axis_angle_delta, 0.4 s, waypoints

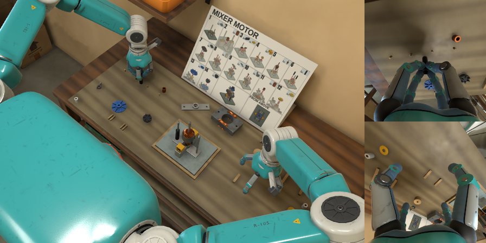R 437 -308 120, 1 0 -100, 9 100 0, 114, tips 0 -64 123, 64 0 123, 0 64 123, -64 0 123. L 509 248 84, 1 -1 -100, 61 -79 1, 8, tips 0 11 123, 9 0 123, 0 -10 122, -13 0 124. Base. Camera -55 -352 1034, 45 31 -84, 64 -77 6

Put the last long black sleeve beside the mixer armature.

right position: 0.0 0.0 0.0; gripper: 11.5; thumb: 0.0 0.0 0.0; index: 0.0 0.0 0.0; middle: 0.0 0.0 0.0; ring: 0.0 0.0 0.0
left position: -2.6 -9.5 2.0; rotation: 0.00 0.01 -1.00 19.9; gripper: 0.0; thumb: 0.0 -1.2 -0.7; index: -1.8 0.0 -1.1; middle: -0.2 1.7 -1.0; ring: 2.1 0.0 -1.3
base: 0.0 0.0 0.0
